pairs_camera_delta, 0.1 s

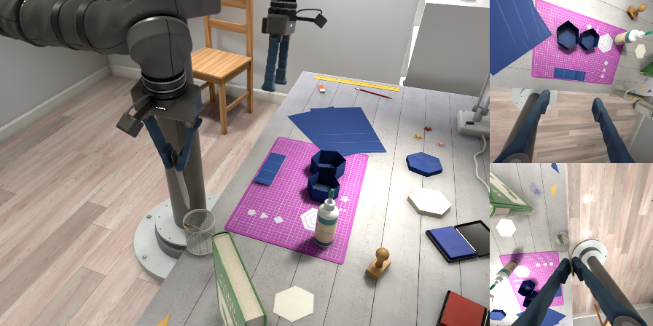R -126 -5 684, -4 69 73, -97 -21 15, 4. L 78 -209 961, -8 91 40, -36 35 -87, 88. Camera 667, -1 -79 -61

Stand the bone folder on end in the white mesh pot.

R: position x=+6 y=+14 z=+0 rotation rx=+0.6 ry=-2.0 rz=+2.1 grip=-4 | L: position x=+0 y=+0 z=+0 rotation rx=+0.0 ry=+0.0 rz=+0.1
